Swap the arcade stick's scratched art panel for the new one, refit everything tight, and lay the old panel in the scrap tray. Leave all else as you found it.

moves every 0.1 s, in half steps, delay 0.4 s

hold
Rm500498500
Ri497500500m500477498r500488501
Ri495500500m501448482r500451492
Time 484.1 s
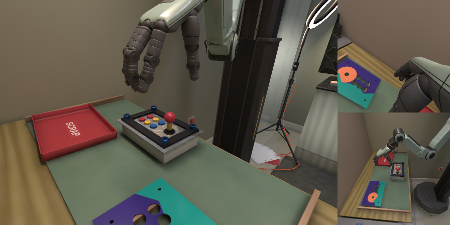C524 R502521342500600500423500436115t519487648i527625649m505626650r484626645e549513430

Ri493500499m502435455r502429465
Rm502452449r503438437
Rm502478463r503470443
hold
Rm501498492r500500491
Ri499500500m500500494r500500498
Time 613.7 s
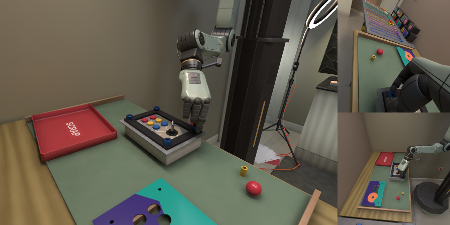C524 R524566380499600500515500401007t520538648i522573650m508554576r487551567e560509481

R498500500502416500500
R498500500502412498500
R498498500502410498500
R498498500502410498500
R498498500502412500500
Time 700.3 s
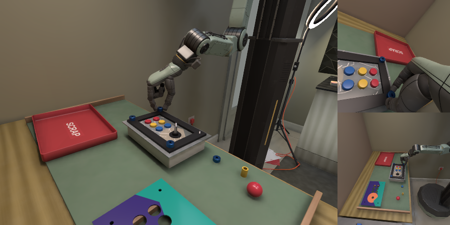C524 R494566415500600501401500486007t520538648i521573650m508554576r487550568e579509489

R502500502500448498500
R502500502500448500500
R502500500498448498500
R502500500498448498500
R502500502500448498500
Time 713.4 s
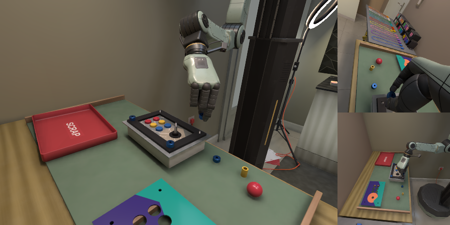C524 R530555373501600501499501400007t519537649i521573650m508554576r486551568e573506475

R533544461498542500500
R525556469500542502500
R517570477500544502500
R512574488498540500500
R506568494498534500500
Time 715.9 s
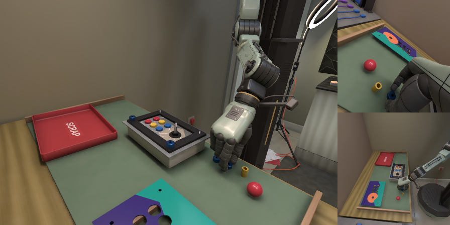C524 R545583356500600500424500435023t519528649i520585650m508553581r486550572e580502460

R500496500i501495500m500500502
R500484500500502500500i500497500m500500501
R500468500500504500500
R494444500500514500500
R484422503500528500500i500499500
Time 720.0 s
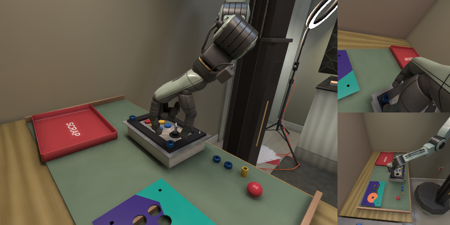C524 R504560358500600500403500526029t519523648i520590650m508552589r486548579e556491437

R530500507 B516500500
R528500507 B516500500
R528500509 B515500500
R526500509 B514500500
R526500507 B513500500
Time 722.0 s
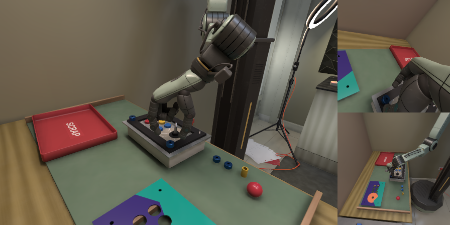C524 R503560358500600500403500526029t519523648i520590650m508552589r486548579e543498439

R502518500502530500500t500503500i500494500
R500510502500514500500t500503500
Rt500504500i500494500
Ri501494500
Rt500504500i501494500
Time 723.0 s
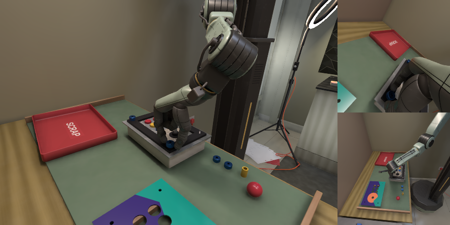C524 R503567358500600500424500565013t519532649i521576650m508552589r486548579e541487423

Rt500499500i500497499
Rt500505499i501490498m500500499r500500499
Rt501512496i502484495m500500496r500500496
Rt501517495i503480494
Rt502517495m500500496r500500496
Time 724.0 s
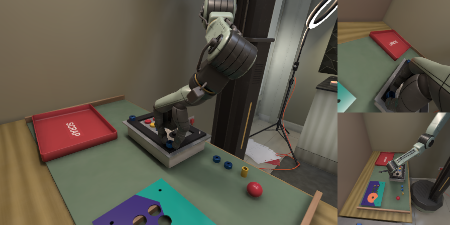C524 R503567358500600500424500564006t519538648i521573651m508553584r486548574e541487423

Rm500500497r500501497
Rm500500497r500501497
R502500498500496500500
R502500498500488500500m500501497r500501498
R502500498500478500500
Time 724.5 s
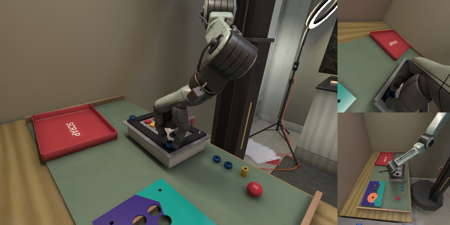C524 R503567358500600500424500564006t519538648i521572650m508553580r486549571e541487423

R502500498500470500500
R502500500500458498500
R502500500498448498500
R502500500498442500500
R502500500498436500500
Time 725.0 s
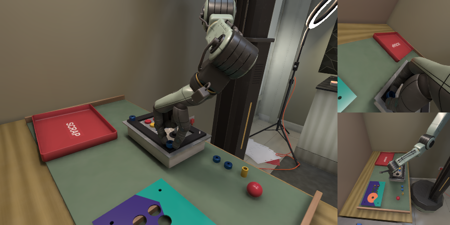C524 R503567358500600500416499555006t520538648i521573650m508554576r486551567e542490428

R502500498500432500500
R502500500500432500500
R502500500498432500500
R502500500498432500500
R502500500498434500500
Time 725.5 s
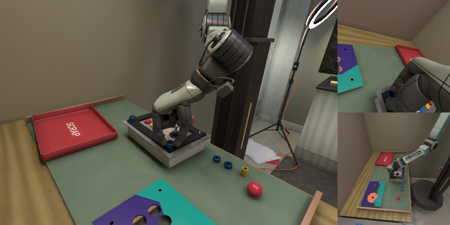C524 R503567358501600500400500505006t520538648i521573650m508554575r486551567e544501447

R502500500498436500500
R502500500498440500500
R502500502498444498500
R502500502498446498500
R502500500500448500500
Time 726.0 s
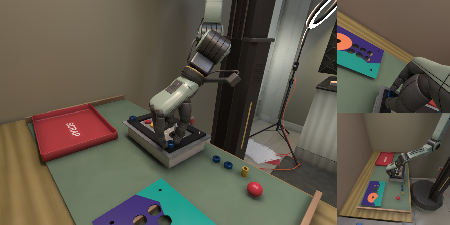C524 R503567357500600501417500444006t520538648i521573650m508554575r486551567e544507463

R502500500500448500500
R502500502500448498500
R500500502500450498500
R500502500500448500500
R500500500500446500500
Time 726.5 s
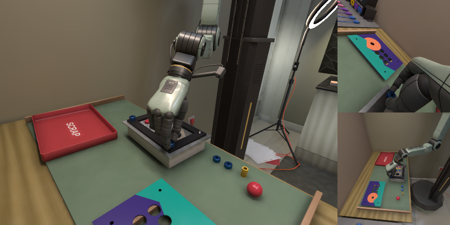C524 R503567357499600500462500408006t519538648i521572650m508554575r486551567e541508467

R500500502500444498500
R500502502500440498500
R500502502500436500500
R500500500502434500500
R500500500502434500500
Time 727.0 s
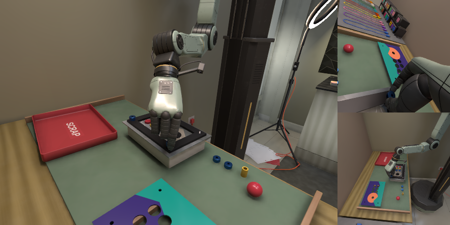C524 R503567357500600500512500401006t519538648i521572650m508554575r486551567e535506463

R500500500500434500500
R500500500500434498500
R500500500502434500500
R500500500502438500500
R500500500502450500500
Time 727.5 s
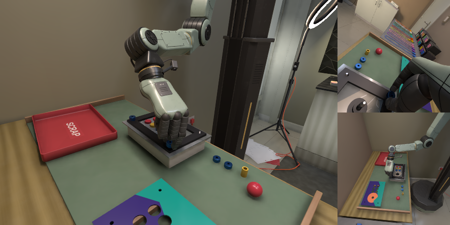C524 R504567357499600499569500427007t520538648i521572650m508554575r486551567e524499449

R500500500500466500500
R500500500500484500500
hold
hold
R500500500500500500500
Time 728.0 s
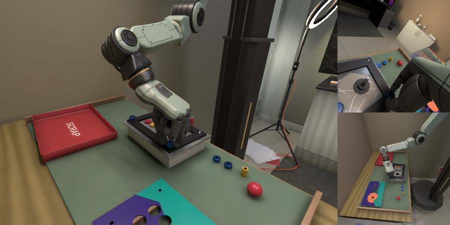C524 R504567357500600500595500468007t520538648i521572650m508554575r486551567e516487433

Rt501515496i502484495r500501500
R500502502500502500500t500506498i501493498
R500502502500504500500t500499500i500501500r500499500
R500500500500510500500r500499500
R500500500500520500500t500499500i500501500
R500502500500538500500
R500502500500556500500t501498500i500502500
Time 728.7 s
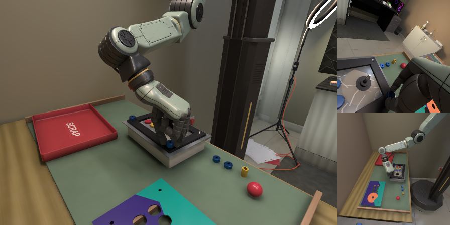C524 R504567357500600500596500471008t520537648i521573650m508554575r486552567e515487432

R500500502500568500500t500496500i499504500
R500500502500574502500t501496500
R500500500498574502500t500498500i499504500m500498503r500499504
R500500500498570500500t500501500i500502500m500499505r500499506
R500500500498566500500m500499510r500500508
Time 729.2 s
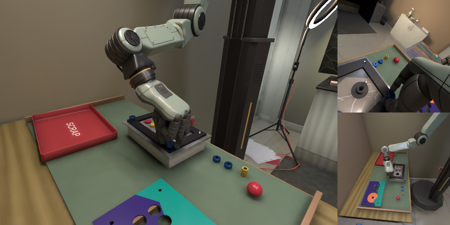C524 R504567357500600501580500440011t520534649i521575651m508554575r486551567e522497445

R500500500498562502500r500499507
R500500500500560502500m500500504r500499506
R500500500500556502500m500500503
R500500500500552502500m500500503r500499503
R500500498500552500500m500500504
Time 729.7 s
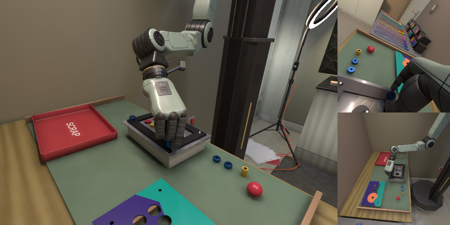C524 R504567358501600500519500402014t520533649i520580651m508552584r486550575e534505461

R500500498500552500500
R500500500498550502500m500500502
R502500502500550502500
R502500500500552500500
R500500498500552500500
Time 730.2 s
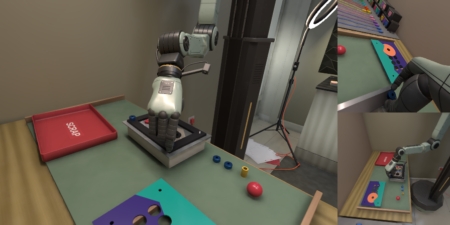C524 R503567357501600500467501406014t520533649i521580651m508552589r486548580e541508467

R500500500500554500500
R500500500500558500500
R500500500502560500500
R500500498502562500500
R500500498502566500500
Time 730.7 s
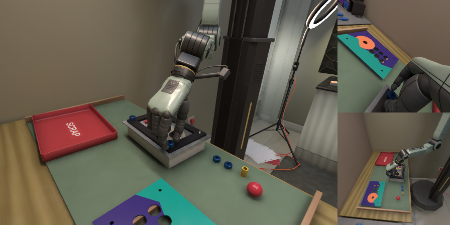C524 R503567358501600500429500429014t520533649i521580651m508552589r486548580e543507465

R500500498502570500500
R502500500502572500500
R502500500502576500500
R500500500502578500500
R500500500502574500500
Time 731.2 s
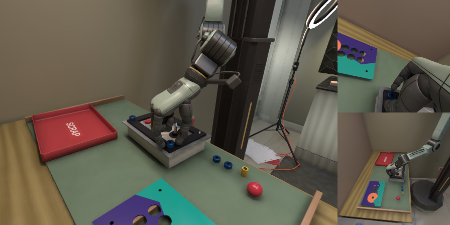C524 R503567358500600499402500483014t520533649i521580651m508552589r486548580e544503451

R500500500502568498500
R500500500502550498500
R500498502502524498500i500499499
hold
R500500502
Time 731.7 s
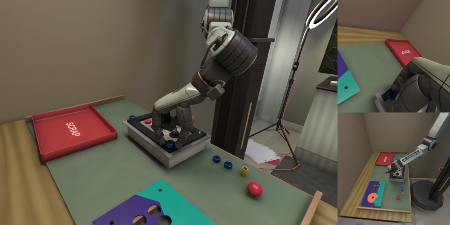C524 R503567357499600499418500557014t520533649i521579650m508552590r486548580e542490427

hold
Rt500503500i500498501
R500500498500498500500t500505500
Ri500497500
R500500500500496500500t499504500i500494500
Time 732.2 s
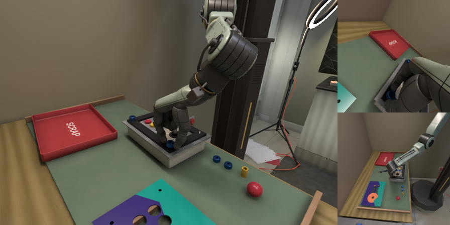C524 R504567358500600500424500565013t520533649i521578650m508552590r486548580e541486423

R500500502500494500500t499504500i500494500
R502500502500490500500t500501499i501497499
R502500500500482500500t500506498i501494497m500500498r500501498
R500500500500474500500t501511497i502489496m500499496r500500496
R500500500500464500500t500512497i502487496
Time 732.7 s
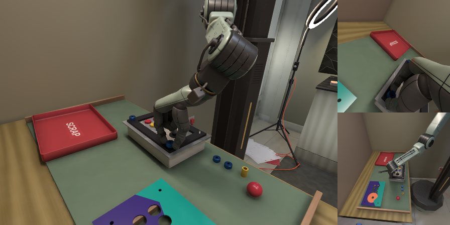C524 R503567357500600500422500563007t520537649i521575651m508552590r486548580e541487424

R500498500498454500500m500500496r500500496
R502500500498446500500m500500496r500500497
R502500500500440500500m500500496r500500497
R500500500500436500500t501511497m500500496r500501497
R500500500498434500500
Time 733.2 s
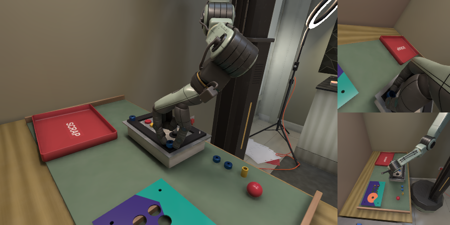C524 R504567357500600500409500542005t520539648i521574650m508552586r486548576e543495434

R500500502498434500500m500500496r500501497
R500500502498434500500
R500500500498434500500m500500497r500501497
R500500500498438500500
R500500500498440500500m500501498r500501498
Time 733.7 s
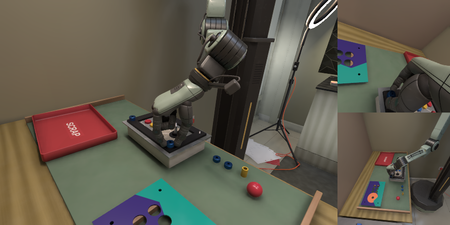C524 R504567357500600501403500476005t520539648i521574650m508552580r486549571e544504454

R500500500500444500500
R500500500500446498500
R500500500500446498500
R500500500498448500500
R500500500498448500500
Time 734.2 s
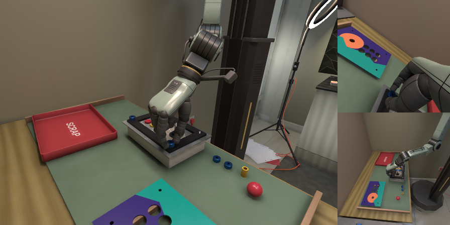C524 R504567357499600500433500426006t520539648i521574650m508553576r486551568e543507466

R500498500500448500500
R500500500500448500500
R500500500500448498500
R500498500500446498500
R500500500500442500500
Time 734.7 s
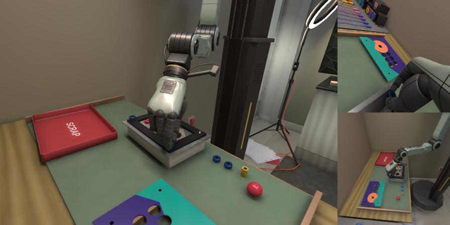C524 R504567358500600500473500404006t520539648i521574650m508553576r486551568e540507467

R500500500500438500500
R500498500502436500500
R500500498502434500500
R500500498502432498500
R500498500502432498500
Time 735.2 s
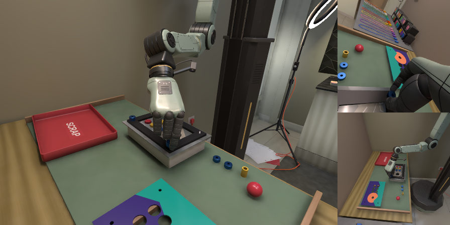C524 R504567358500600499531500405006t520539648i521574650m508553576r486551568e532505459

R500498500500434500500
R500498500500436500500
R500498500502444500500
R500498500502458500500
R502498500502476500500
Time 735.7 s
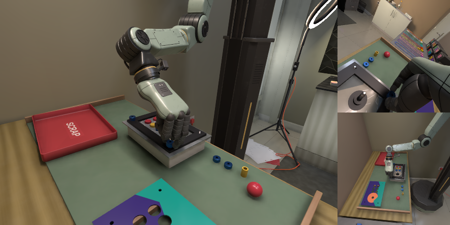C524 R504567358500600499582500443006t521538649i521573650m508553576r486551568e521495443

hold
hold
Rt500510497i501491498m500501500r500501500
R500500500500504502500t500504499i500497499
R500500500500514500500t500499500i500501500m500499500r500499500
